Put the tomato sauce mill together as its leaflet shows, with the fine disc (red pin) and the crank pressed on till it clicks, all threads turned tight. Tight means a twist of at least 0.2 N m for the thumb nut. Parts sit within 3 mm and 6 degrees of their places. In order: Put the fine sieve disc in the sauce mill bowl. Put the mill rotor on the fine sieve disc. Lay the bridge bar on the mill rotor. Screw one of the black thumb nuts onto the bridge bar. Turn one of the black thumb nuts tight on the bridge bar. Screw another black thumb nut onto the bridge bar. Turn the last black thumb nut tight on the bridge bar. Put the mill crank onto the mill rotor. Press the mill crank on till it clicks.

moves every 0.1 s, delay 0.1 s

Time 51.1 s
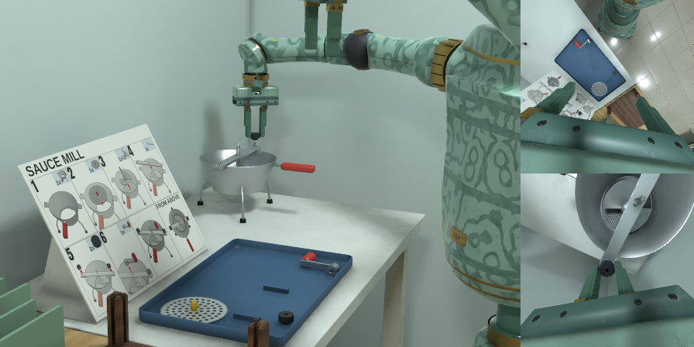C515 R493613778498600499404498471026e558552745 L524540606500600500525500403110e571500553

R500504500
R501504500
R501504499
R501504500
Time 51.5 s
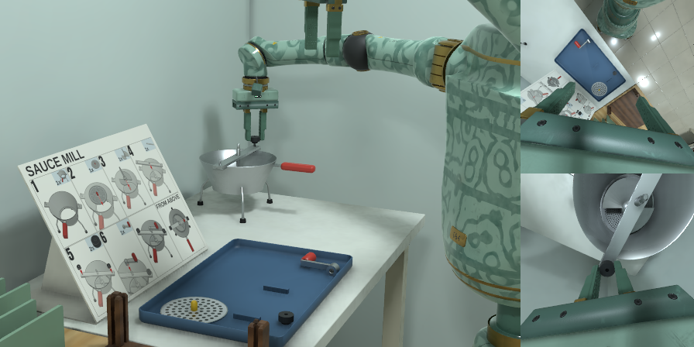C515 R493615778498600499404498471026e558553745 L524540606500600500525500403110e571500553

R500503500
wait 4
R500500499
R499500499
hold
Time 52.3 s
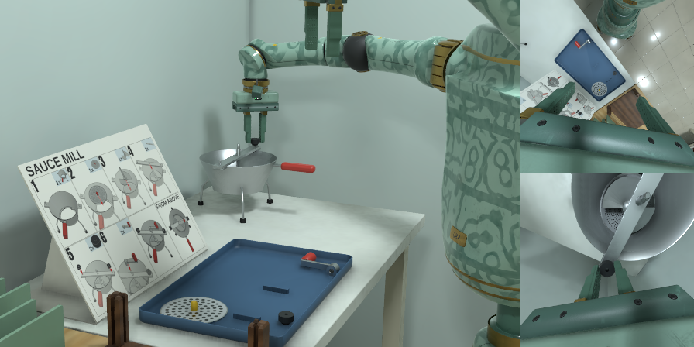C515 R493616778498600499404498471026e557553745 L524539606500600500525500403110e571500553

hold
R499500499500503500500
R499500499500523500500
R499500499500544500500
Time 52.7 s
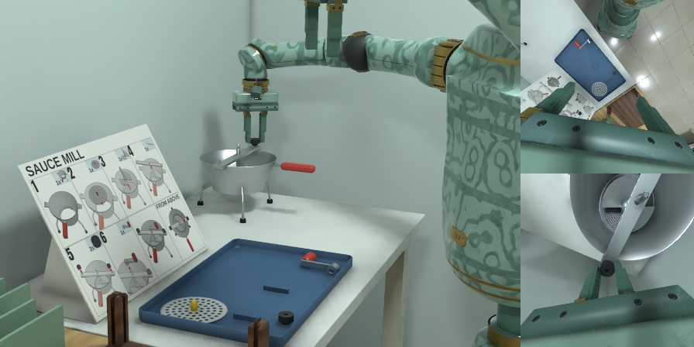C515 R493616778498600499401498486026e557553745 L524539606500600500525500403110e571500553

R500500499500553500500
R500501499500555500500
R500501499500554500500
R499501499500555500500
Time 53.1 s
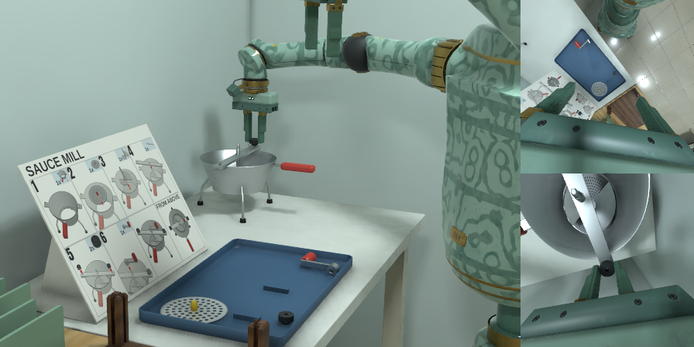C515 R493616778499600499429500570026e557554745 L524539606500600500525500403110e571500553

R499500499500555500500
R499500499500555500500
R499501499500555500500
R500501499500556500500
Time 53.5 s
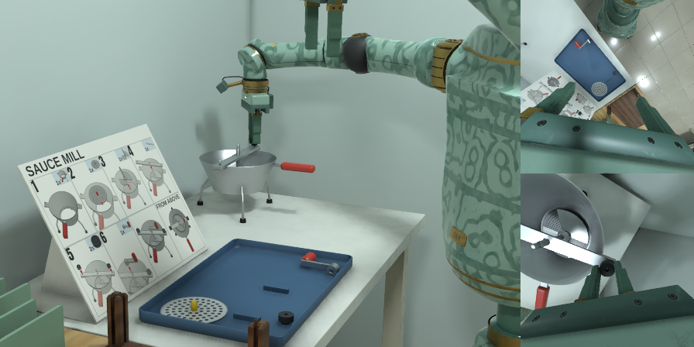C515 R492616778499600499494501600026e557554745 L524539606500600500525500403110e571500553

R500500499500555500500
R500500499500555500500
R500500499500555500500
R500501499500554500500
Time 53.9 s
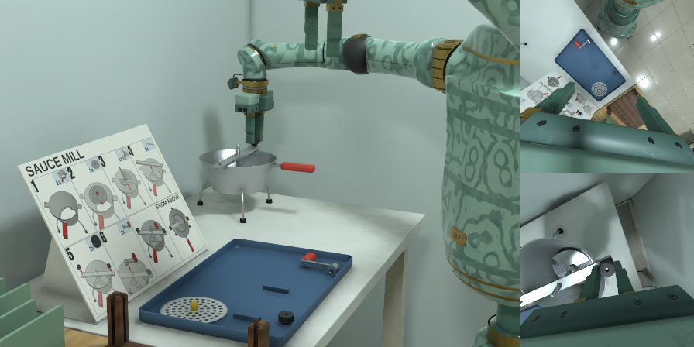C515 R492616778499600499577501563026e557555745 L524539606500600500525500403110e571500553

R500501499500555500500
R500500499500554500500
R500500499500555500500
R500500499500555500500
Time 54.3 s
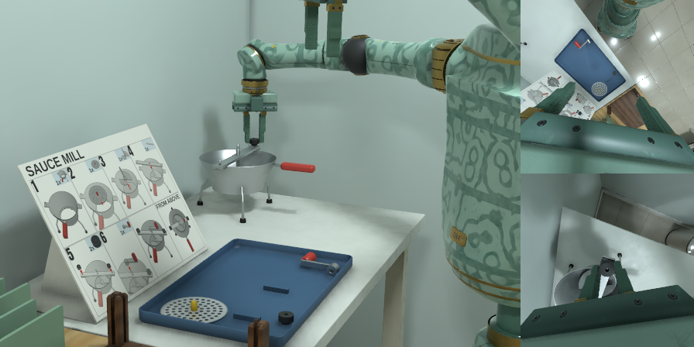C515 R492616778499600499600501495026e557555745 L524540606500600500525500403110e571500553

R500501499500554500500
R500500499500554500500
R501500500500555500500
R501500499501554500500
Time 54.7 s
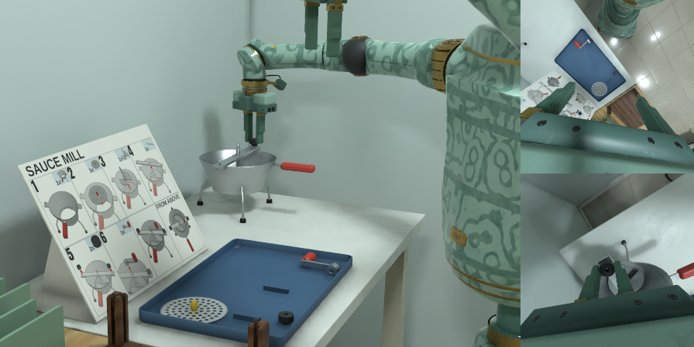C515 R492616778499600499555499417026e557556745 L524540606500600500525500403110e571500553

R501500499501554500500
R500500499500555500500
R500500499500555500500
R500500499500551500500
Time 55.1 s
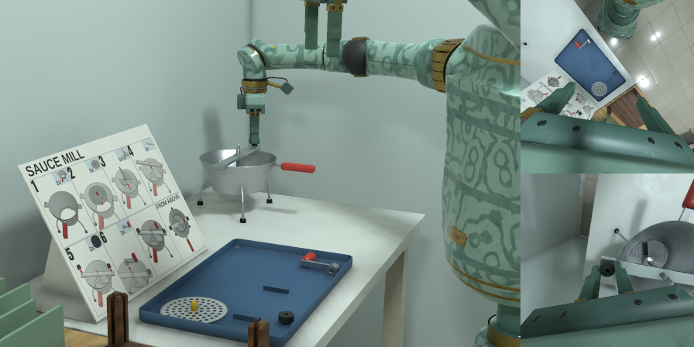C515 R492616778499600499485498401026e557556745 L524540606500600500525500403110e571500553

R500500499501531501500
hold
R500500499500502500500
R500500499500500500500
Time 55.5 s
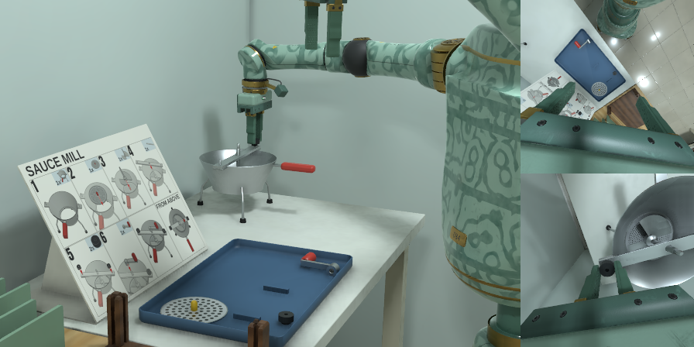C515 R492616778499600499458498409026e557557745 L524539606500600500525500403110e571500553

R500499499
hold
hold
hold
R500499499500500500500
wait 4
R500500499500476500512
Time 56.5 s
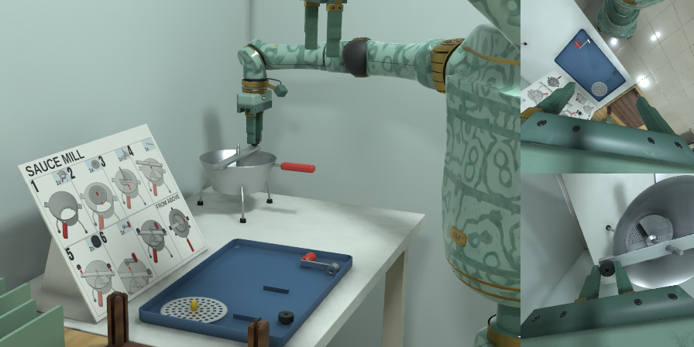C515 R492616778499600499458498409026e557557745 L524539606500600500525500403110e571500553

R500500499500453500500
R500500500500446500500
R500499500500446500500
R500499500500445500500
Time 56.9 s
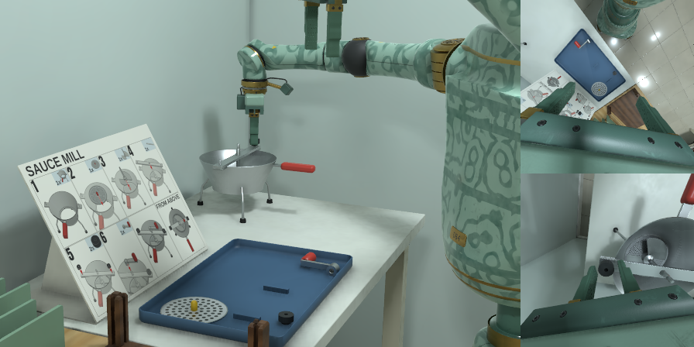C515 R492616778499600499523499403038e557557745 L524540606500600500525500403110e571500553

R501499500500446500500
R501500500500446500500
R501500501501446500500
R500500500501445500500
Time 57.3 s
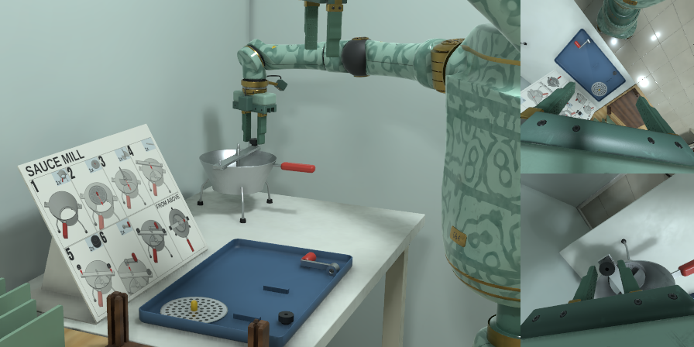C515 R492616778499600499592501461038e557556745 L524540606500600500525500403110e571500553

R500499500500445500500
R500499500500445500500
R501499500500446500500
R501499500500446500500
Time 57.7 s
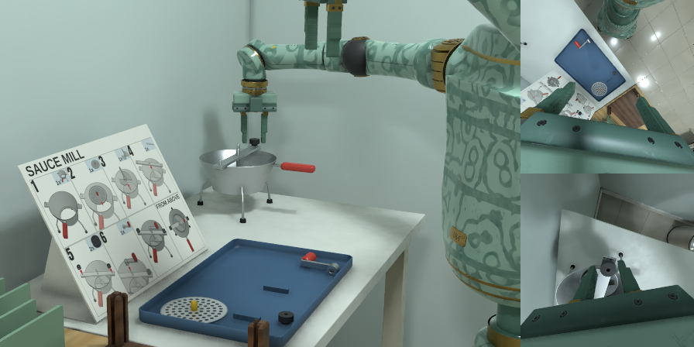C515 R492616778499600499594501533038e557556745 L524540606500600500525500403110e571500553

R500499500500446500500
R500500499500445500500
R500500499500445500500
R501499500500446500500
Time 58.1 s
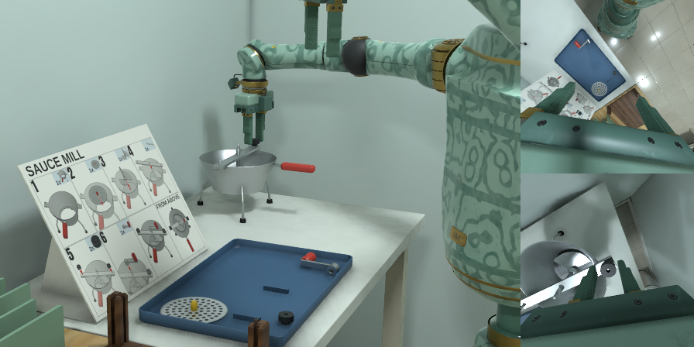C515 R492616778499600499529501596038e557556745 L524540606500600500525500403110e571500553

R501499500500446500500
R501499500500445500500
R500499500500445500500
R500500500500446500500
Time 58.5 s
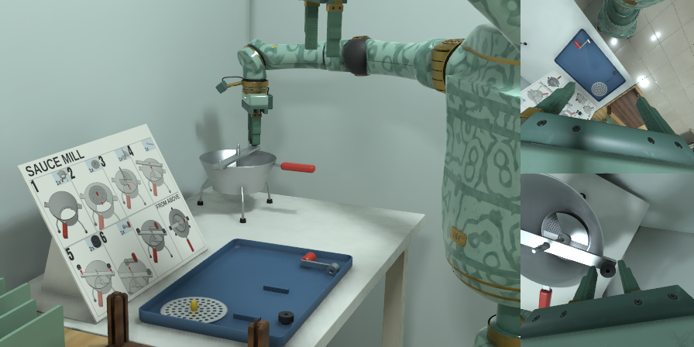C515 R492616778499600499458500591038e557556745 L524540606500600500525500403110e571500553

R500500500500445500500
R501499500500445500500
R501499499500445500500
R501499499500446500500
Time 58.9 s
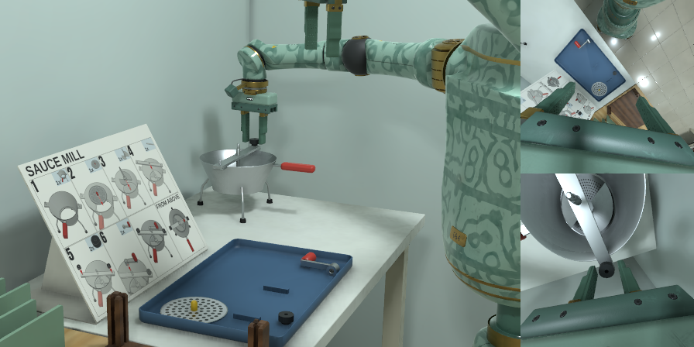C515 R492616778498600499402499519038e558556745 L524540606500600500525500403110e571500553

R500499500500449499500
R500500500500469499500
R500500499500489500500
hold
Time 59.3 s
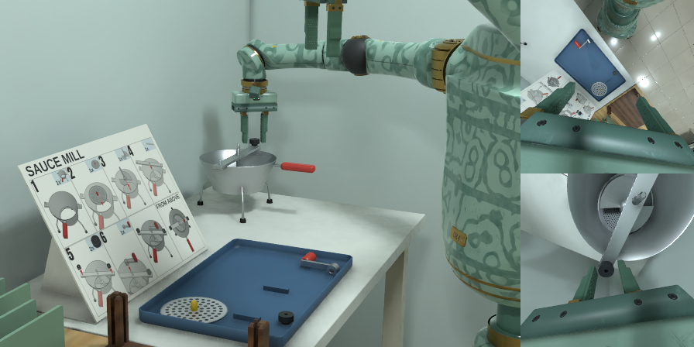C515 R492616778499600499404499471038e557556745 L524540606500600500525500403110e571500553

hold
hold
hold
R501499500
hold
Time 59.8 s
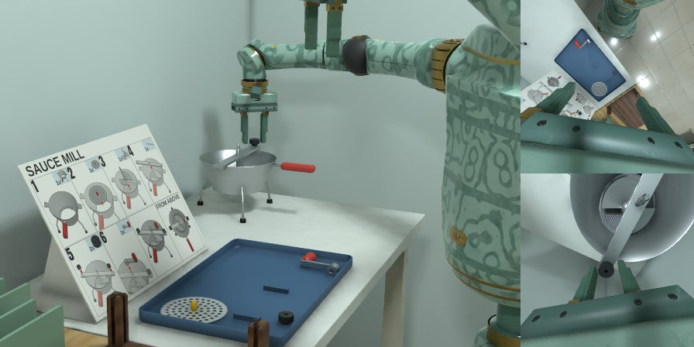C515 R492616778499600499404499471038e557555745 L524540606500600500525500403110e571500553

hold
hold
R501500501
R502500502500504500462
R502499501500523500500
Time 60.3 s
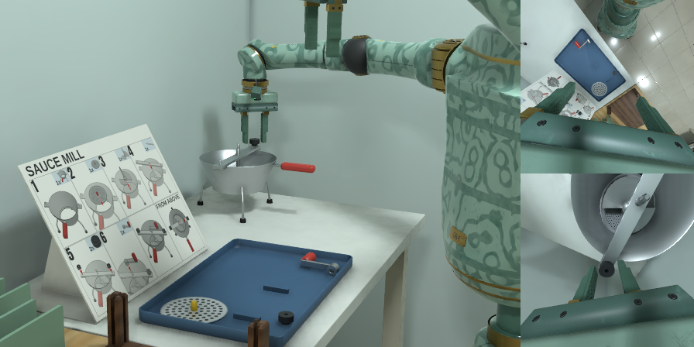C515 R492616778499600499404499472038e557556745 L524540606500600500525500403110e571500553

R501499500500544500500e500497500
R501499500500553500500
R501499500500555500500
R501499500500554500500
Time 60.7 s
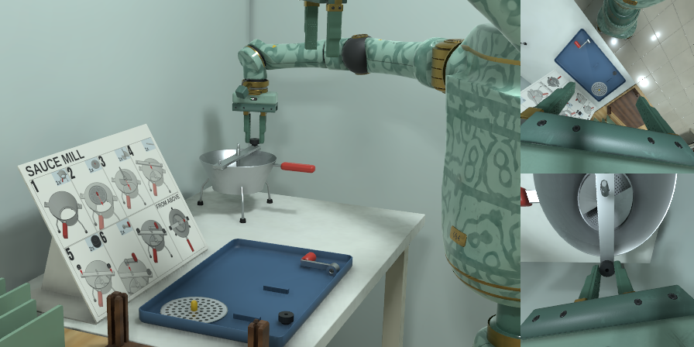C515 R493616779499600499411500545025e557555745 L524540606500600500525500403110e571500553

R501499500500554500500
R500499500500555500500
R500499500500555500500
R500499500500554500500
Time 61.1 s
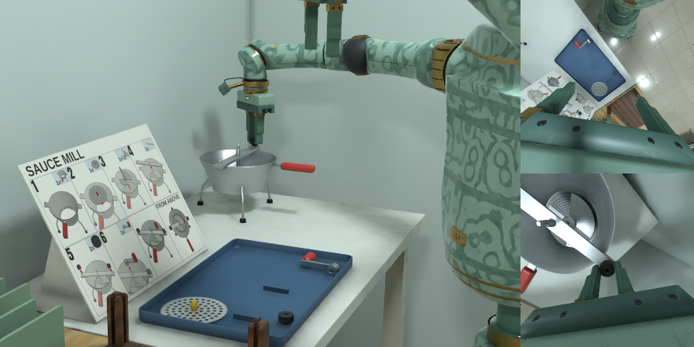C515 R493616779499600499464501593025e557556745 L524540606500600500525500403110e571500553

R501499500501555500500
R501499500501555500500
R501499500500554500500
R500499500500554500500
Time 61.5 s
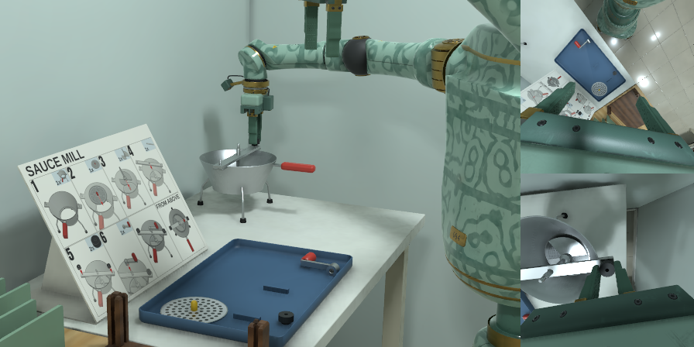C515 R493616778499600498545502589025e557556745 L524540606500600500525500403110e571500553

R500499501501554500500
R501499500501555500500
R501499500500555500500
R501499500500554500500
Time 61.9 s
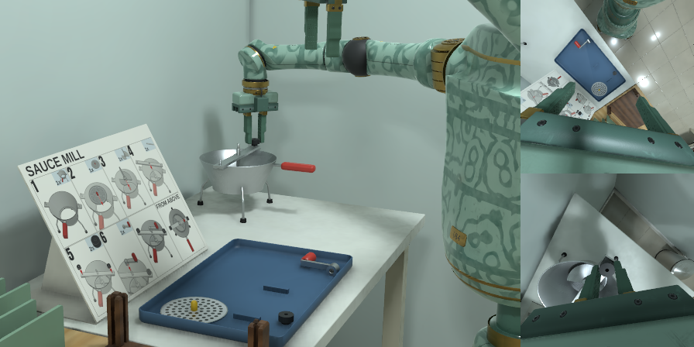C515 R493616779499600499596502526025e558556745 L524540606500600500525500403110e571500553

R501500500500554500500
R501500500500555500500
R501500500500554500500
R501500500500554500500
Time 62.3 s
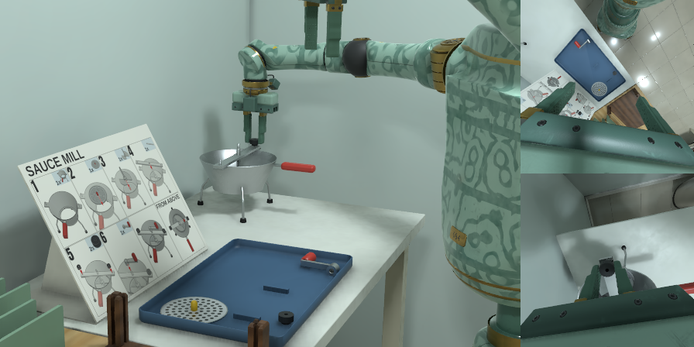C515 R493617779498600499578500438025e558557745 L524540606500600500525500403110e571500553

R501500500500555500500
R501500500500555500500e499497500
R501500500500555500500
R501500500500554500500
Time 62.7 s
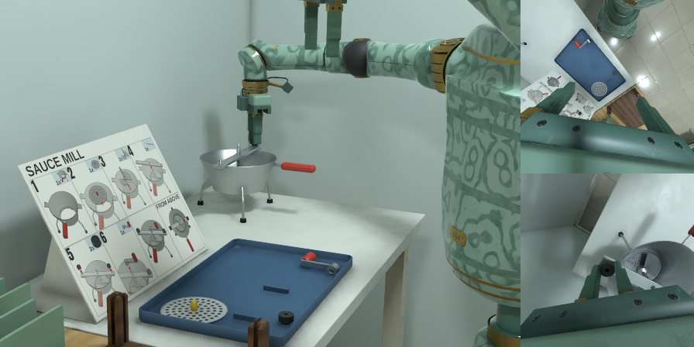C515 R493617779498600499517499401025e558556745 L524540606500600500525500403110e571500553

R501500500500551500500
R501500500500532500500
hold
hold
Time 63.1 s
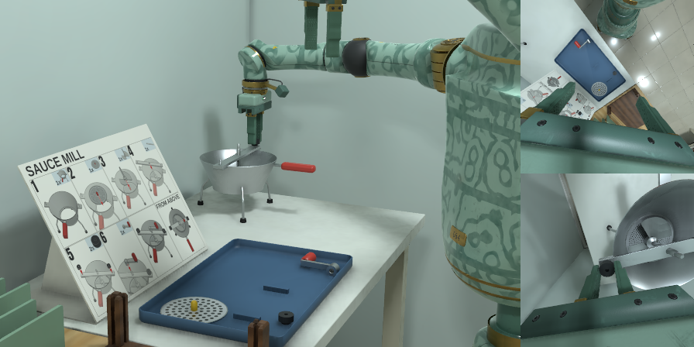C515 R493617779499600499459498409025e558557745 L524540606500600500525500403110e571500553

R501500500500500500500
R501500500500496500513
R501500500500477500500
R501500500500456500500
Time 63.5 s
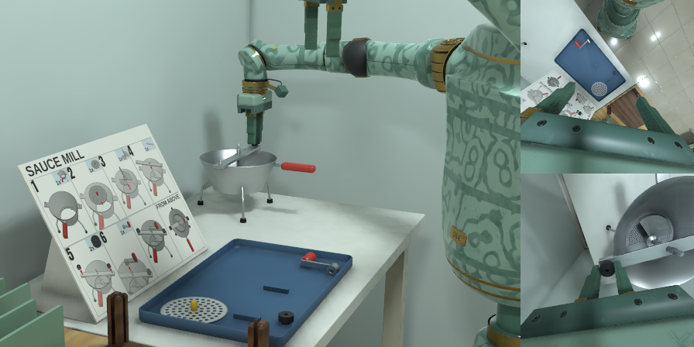C515 R493617779499600499465498406039e558557745 L524540606500600500525500403110e571500553

R500499499500447500500
R500499499500445500500
R500499499500444500500
R500499500501445500500
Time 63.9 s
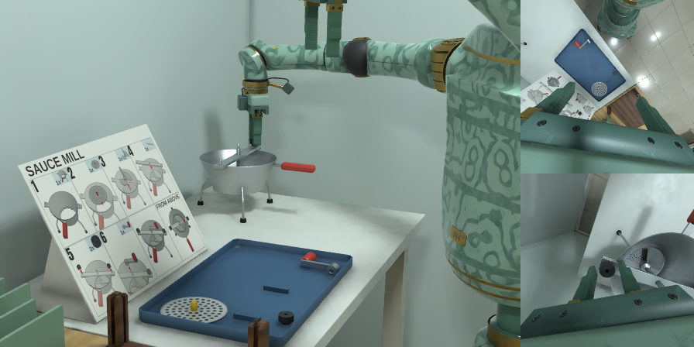C515 R493617779498600498552499415038e558557745 L524540606500600500525500403110e571500553

R501499500501446500500
R501499500500445499500
R500499500500446500500
R500500500500445500500
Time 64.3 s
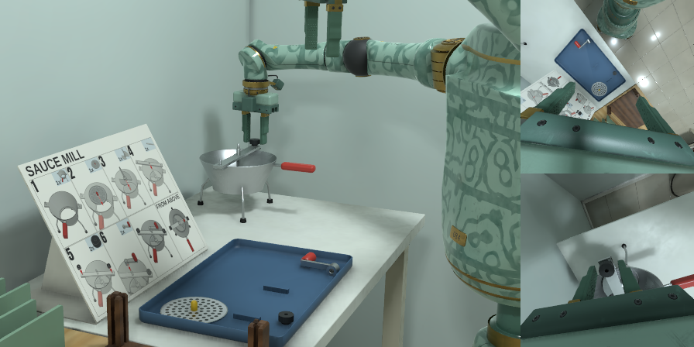C515 R493616779499600499598501481038e557556745 L524540606500600500525500403110e571500553

R501500500500445500500
R500499500500446500500
R500499500500445500500
R500499499500446500500
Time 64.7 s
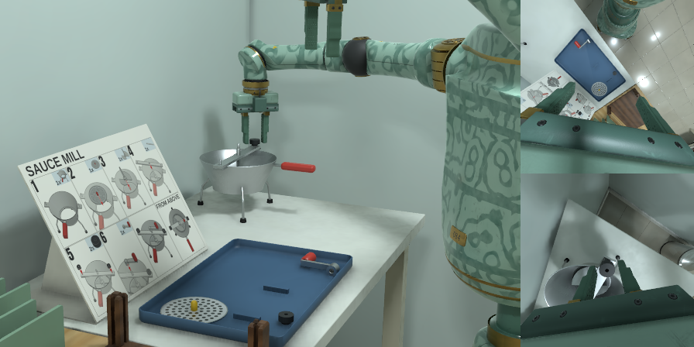C515 R493617779499600499580502560038e557556745 L524540606500600500525500403110e571500553

R501499500500445500500
R501500500500446500500
R501500500500446500500
R500499500500445500500
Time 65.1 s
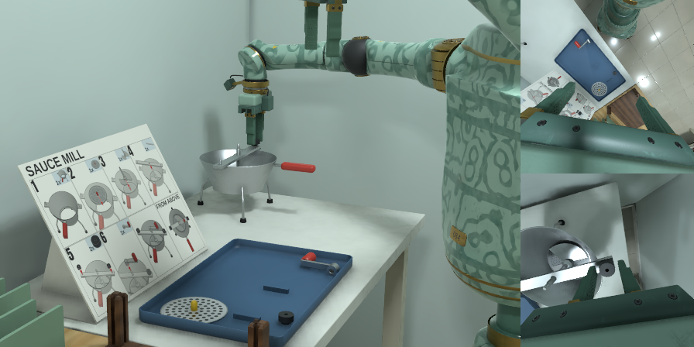C515 R493617779499600499509501600038e558556745 L524540606500600500525500403110e571500553

R500499500500445500500
R500499499500446500500
R501499500500446500500
R501499500500446500500
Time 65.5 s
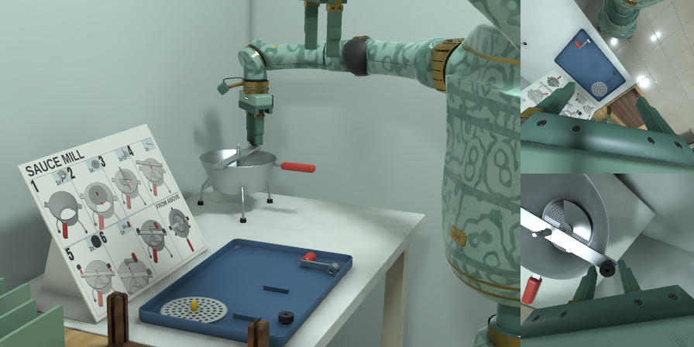C515 R493616779499600499440500580038e558556745 L524540606500600500525500403110e571500553

R501500500500446500500
R500500500500445500500
R500499500500445500500
R500499499500449499500
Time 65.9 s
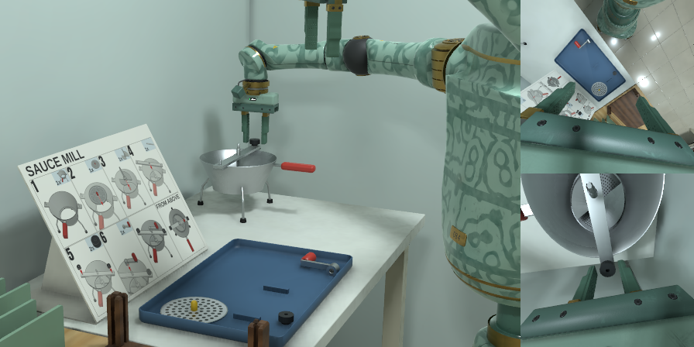C515 R493616779498600499400498509038e558556745 L524540606500600500525500403110e571500553

R501499499500468499500
hold
hold
R500500500
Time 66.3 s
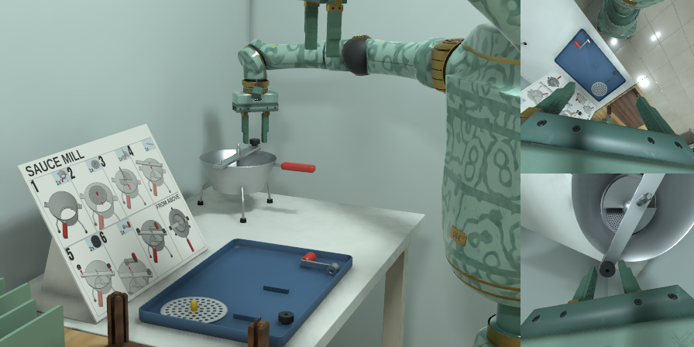C515 R493616779499600499404499471038e557556745 L524540606500600500525500403110e571500553

hold
hold
R501499500500523501462
R500499501500546501500
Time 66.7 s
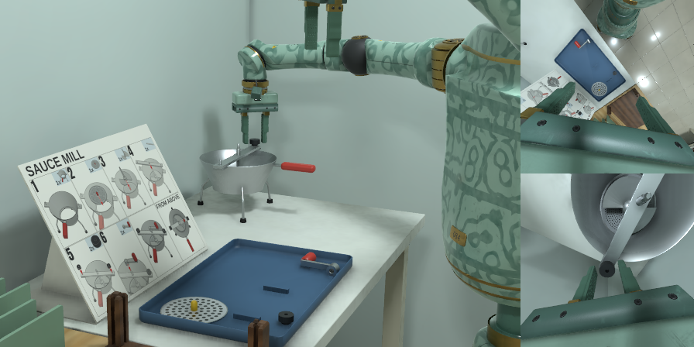C515 R493616779499600499403499476038e558556745 L524540606500600500525500403110e571500553

R500499501500554500500
R500500500500555500500
R500500500500555500500
R500499500500554500500
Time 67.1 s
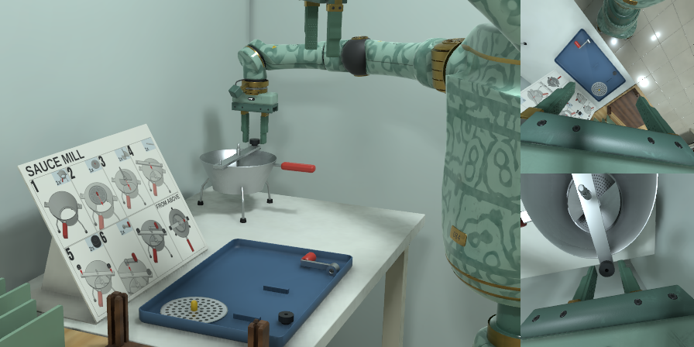C515 R492617779499600499416500554026e557556744 L524540606500600500525500403110e571500553

R500499500500555500500
R501499500500554500500
R501499500500555500500
R501499500500555500500
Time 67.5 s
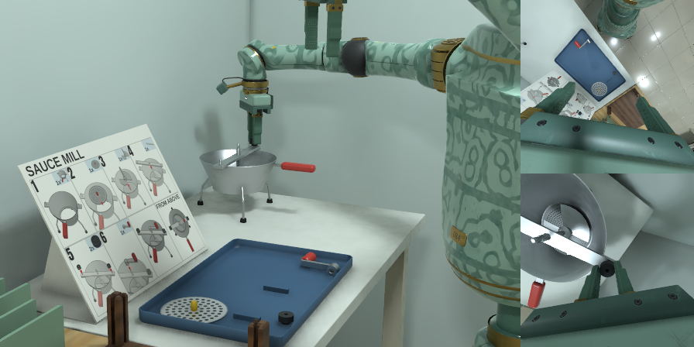C515 R492617779499600499494501600026e557557744 L524540606500600500525500403110e571500553

R501499500500555500500
R500499499501554500500
R500499499501555500500
R501500500500554500500
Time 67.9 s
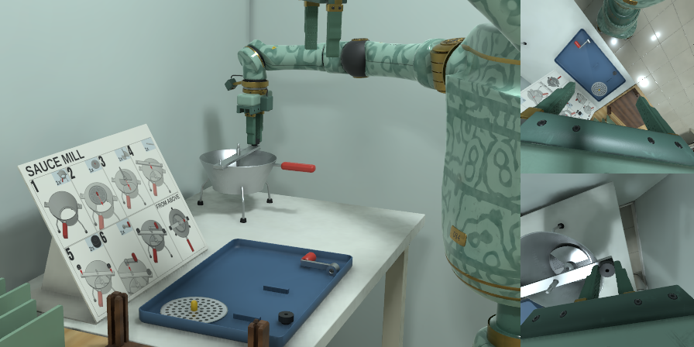C515 R492617779499600499570502571026e557557744 L524539606500600500525500403110e571500553

R501500500500555500500
R500499500500555500500
R500499499500554500500
R500499499500555500500
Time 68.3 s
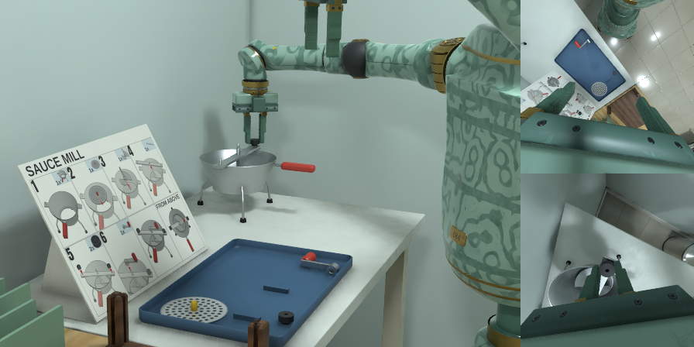C515 R492617779499600498600501506026e557558744 L524540606500600500525500403110e571500553

R500499499500555500500
R500499499500555500500
R501500499500554500500
R501500500500554500500
